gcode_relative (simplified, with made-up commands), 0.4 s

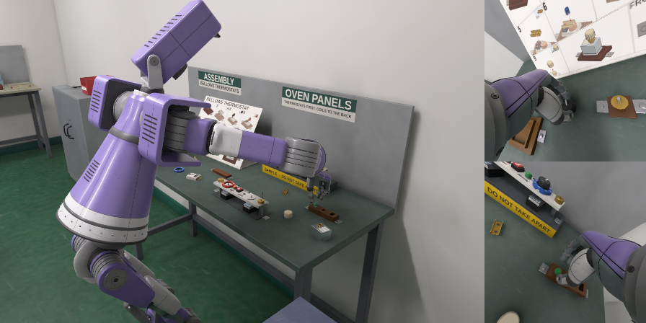R 585 -242 857, 0 0 -100, 100 1 0, 30, tips 15 24 124, 23 69 126, 7 69 125, -10 40 66. L 496 557 825, -1 0 -100, -86 -50 1, 22, tips 16 -28 124, 24 -66 125, 6 -65 125, -10 -41 62. Base. Camera -408 -996 1493, 60 71 -37, 77 -64 0

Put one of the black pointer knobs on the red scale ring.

T1 G91 G1 X0.0 Y0.0 Z0.0 A0.0 B0.0 C0.0 S30.3
T2 G91 G1 X-3.9 Y-18.9 Z53.9 A0.0 B0.0 C-0.7 S7.3
T2 M100 (ring) 0.0 -0.5 -3.1
